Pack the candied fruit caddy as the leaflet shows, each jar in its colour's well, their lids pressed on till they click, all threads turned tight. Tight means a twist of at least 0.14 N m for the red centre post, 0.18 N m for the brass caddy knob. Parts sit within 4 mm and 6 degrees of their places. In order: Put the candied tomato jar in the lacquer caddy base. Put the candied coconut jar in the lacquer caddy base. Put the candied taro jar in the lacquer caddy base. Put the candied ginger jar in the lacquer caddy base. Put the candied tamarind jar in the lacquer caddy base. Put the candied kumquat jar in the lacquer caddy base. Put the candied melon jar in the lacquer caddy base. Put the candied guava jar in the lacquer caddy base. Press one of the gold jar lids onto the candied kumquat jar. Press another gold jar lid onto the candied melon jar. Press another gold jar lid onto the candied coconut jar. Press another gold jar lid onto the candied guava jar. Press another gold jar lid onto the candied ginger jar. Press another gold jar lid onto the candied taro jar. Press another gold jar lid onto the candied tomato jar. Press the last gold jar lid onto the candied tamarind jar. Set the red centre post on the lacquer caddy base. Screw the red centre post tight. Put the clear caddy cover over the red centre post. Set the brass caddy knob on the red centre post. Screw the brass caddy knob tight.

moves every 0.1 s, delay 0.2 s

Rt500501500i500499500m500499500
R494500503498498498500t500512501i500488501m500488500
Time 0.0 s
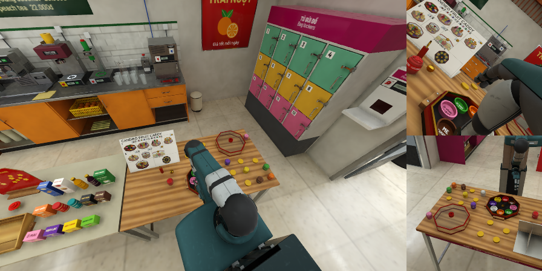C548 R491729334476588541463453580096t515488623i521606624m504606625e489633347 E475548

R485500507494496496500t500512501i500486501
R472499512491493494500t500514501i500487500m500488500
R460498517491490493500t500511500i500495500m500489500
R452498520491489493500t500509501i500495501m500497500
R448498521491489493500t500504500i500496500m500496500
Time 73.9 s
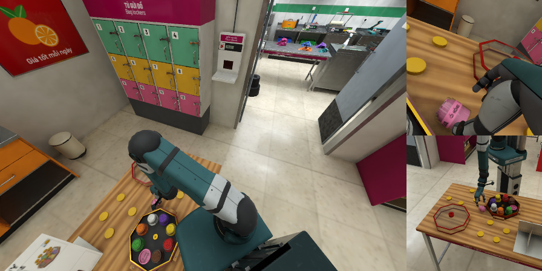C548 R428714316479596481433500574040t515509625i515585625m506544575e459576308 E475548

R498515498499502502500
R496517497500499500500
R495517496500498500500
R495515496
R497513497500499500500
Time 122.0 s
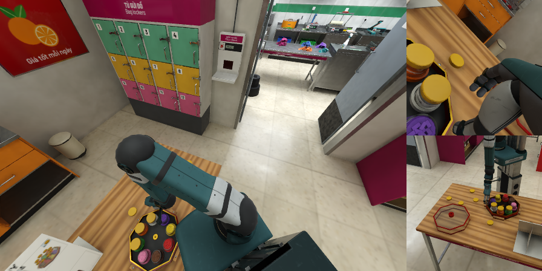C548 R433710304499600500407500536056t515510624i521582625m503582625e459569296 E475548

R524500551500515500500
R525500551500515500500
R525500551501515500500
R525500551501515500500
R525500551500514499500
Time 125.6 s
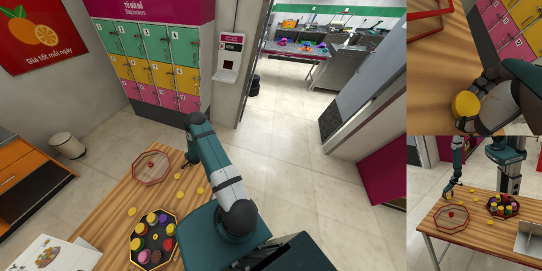C548 R472728386500600500459500591041t515518624i522575625m504573625e494589347 E475548

R491457474500495500500
R487466462499493500500
R483479454499491500500
R481491449500490500500
R481498446500489500500
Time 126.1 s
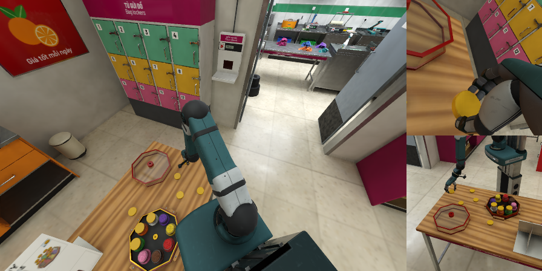C548 R468708376500600501453499588041t515517624i522575625m504573625e493569337 E475548

R480500445499488500500
R480500445499487500500
R480500445499486500500
R479501444500485500500
R479501444500484500500
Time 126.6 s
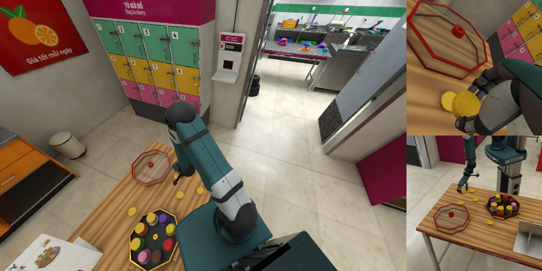C548 R459705348500600501436500577041t515517624i522575625m504573625e483565326 E475548

R480500444499484500500
R479500444499483500500
R474500447499483501500
R468501450499483501500
R464501452499483500500
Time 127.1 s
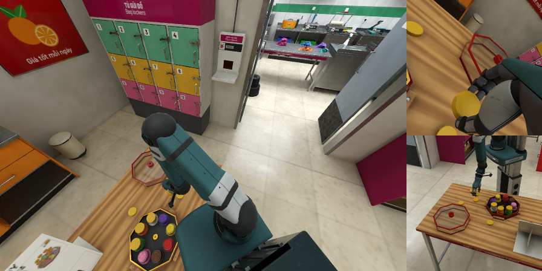C548 R450705320500600501416500555041t515517624i522575625m504573625e469565311 E475548

R464500452500483500500
R471499448500483501500
R479500444499483501500
R486500442499483500500
R492500441499483500500
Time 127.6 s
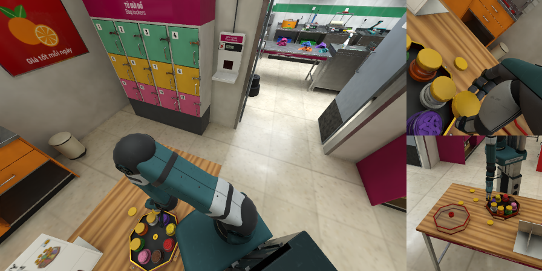C548 R434706295500600501403500526041t515517624i522575625m504573625e460565291 E475548

R496500440499483500500
R498501440499483500500
R493502442499484501500
R487505446499486501500
R488511460499490500500
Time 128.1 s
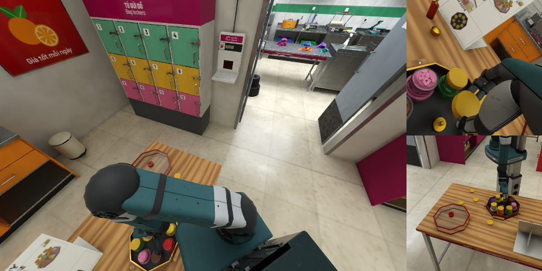C548 R430706265500600501400500496041t515517624i522575625m504573625e457565270 E475548

R493514476499495500500
R497510489499498500500
hold
hold
Ri498482496m501492498
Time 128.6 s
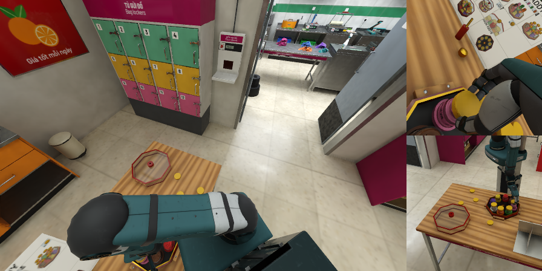C548 R426711249500600500402500480041t515517624i522575625m504573625e456570258 E475548

hold
R500504500
R501508500
R501510500
R500509500
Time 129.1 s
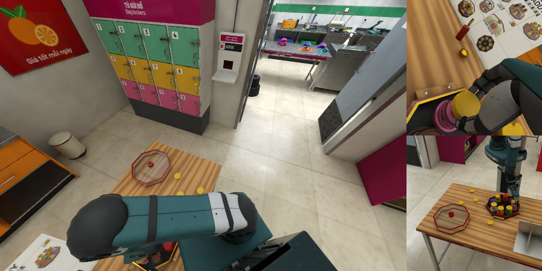C548 R426711248500600500402500480042t515517624i521575625m505574625e455571258 E475548

R499509500
R500509500
R500508500
R501509500
hold
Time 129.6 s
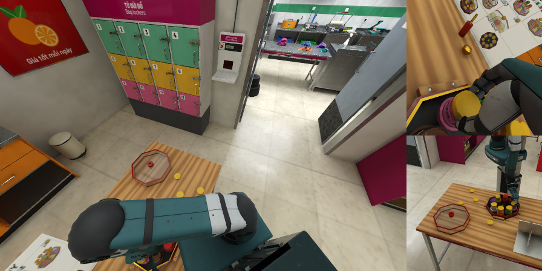C548 R426716248499600500402499480041t515517624i521575625m505573625e453575258 E475548

hold
hold
E507502
E528508
E559516
E592526
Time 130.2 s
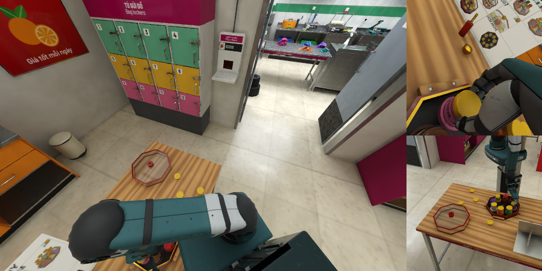C548 R426717248499600500402499481041t515517624i520574625m505573625e452576258 E475548

E621534
E639539
E646541
E640539
E623534
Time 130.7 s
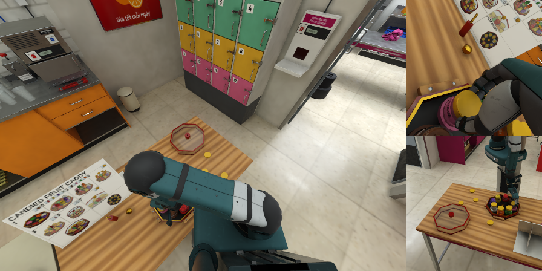C556 R444714283499600500404499528041t515517624i520574625m505573625e471573279 E503556

E594526
E558516
hold
hold
hold
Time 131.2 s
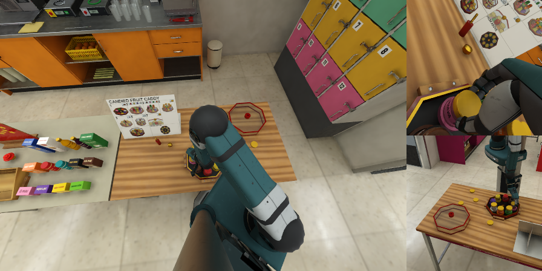C565 R485710309499600501438499578041t515517624i520574625m505573625e505570290 E538565

hold
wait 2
R501507500499500499500t502522496i500487498
Rt501508499i500495499m500497499
R501505499499499499500t500499500i500501500m500501500
R500502499t500497500i500503500m500503500
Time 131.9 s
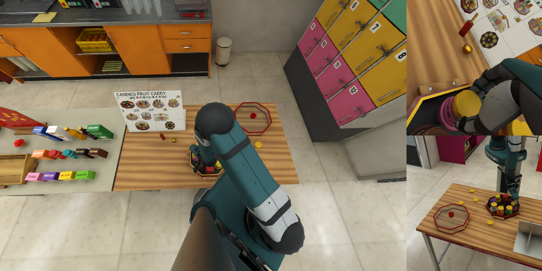C566 R488710310500600500441499580042t515517624i521575625m505573625e507570290 E540566

R500492499499500499500t500495500i500504500m500505500
R501480501t500494500i500507500m500508500
R506468506500502500500t500497500i500505500
R513463512500505500500
R522472523500509500500t500501500m500501501
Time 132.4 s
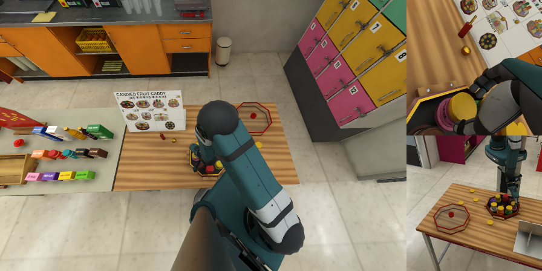C566 R489705310501600499440501580055t515511624i521581625m504580625e509566288 E540566

R528488531500511500500
R525501527500509500500
R518508518500506500500
R510506509
hold
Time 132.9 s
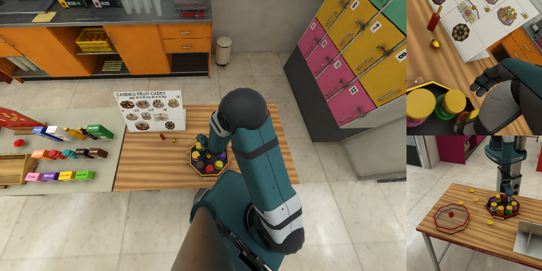C566 R499697322500600499453501588056t515511624i521582625m504583625e520556288 E540566

hold
R501501500500500500500
B499500500
B493500500
B481500500
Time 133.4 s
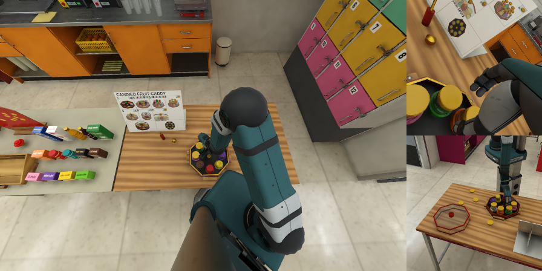C566 R501698323500600499455501589056t515511624i521582625m504583626e522558290 E540566

R499499499 B466500502
B454499506
B445499507
B440499504
B438499502
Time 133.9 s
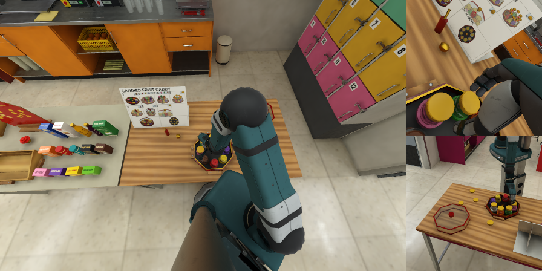C566 R501698323500600499455501589056t515511624i521582625m504583626e524558292 E540566

B439499502
B444499502
B453499501
B464499500
B477499499
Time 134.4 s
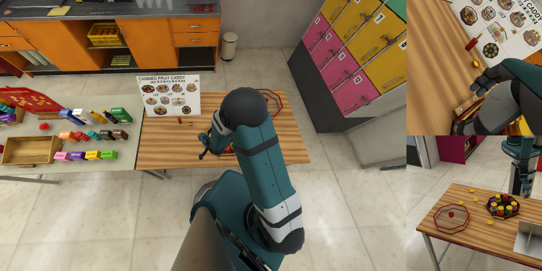C566 R501698324501600500455501589056t515511624i521582625m504583626e524558293 E540566

B490499497
B499499487
B501499470
R501500501 B500499453
B500499441
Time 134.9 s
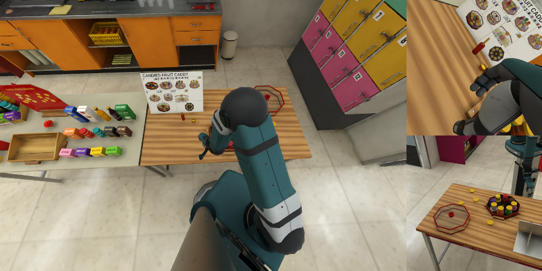C566 R501698323501600499455501589056t515511624i521582625m504583626e521558290 E540566

R501500499 B500499436
B500499437
B500499444
B500499457
B500499475
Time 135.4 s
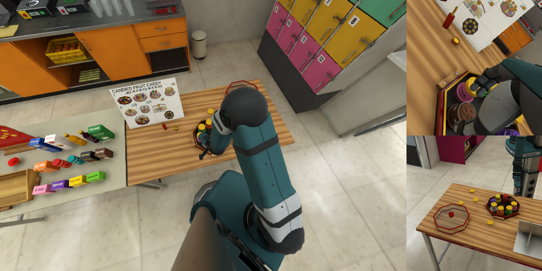C566 R501698323501600499455501589056t515511624i521582625m504583626e520558290 E540566

R499500500
hold
hold
hold
hold
